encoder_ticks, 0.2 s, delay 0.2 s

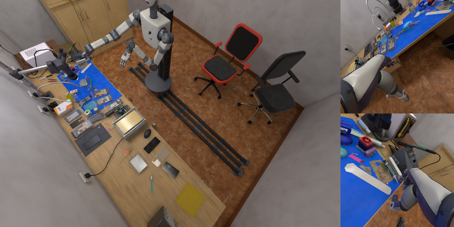R joints 55 23 -32 45 3 -81 74, 714 -431 51, 0 -1 -100, 38 -92 1, 24, tips 17 20 107, 17 73 107, 6 44 74, -10 40 66, -22 39 60. L joints 23 -7 -42 120 -16 -114 34, 451 -17 158, 0 0 -100, -100 0 0, 96, tips 15 12 123, 21 -106 124, 4 -106 125, -13 -107 122, -28 -104 102. Torso joints 671. Base. Camera 921 1057 1275, -33 -25 -91, -72 69 7
2672,2311,1683,2563,2081,1132,2890,24,17,20,107,17,73,107,6,44,74,-10,40,66,-22,39,60,2312,1966,1573,3417,1867,753,2430,96,15,12,123,21,-106,124,4,-106,125,-13,-107,122,-28,-104,102,671,0,0,2048

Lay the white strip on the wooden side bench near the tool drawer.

2682,2292,1677,2510,2066,1164,2903,23,17,20,106,17,73,108,6,44,74,-10,41,67,-21,39,60,2312,1966,1574,3416,1868,754,2430,96,15,12,123,21,-106,124,4,-106,125,-13,-107,122,-28,-104,102,671,0,0,2048
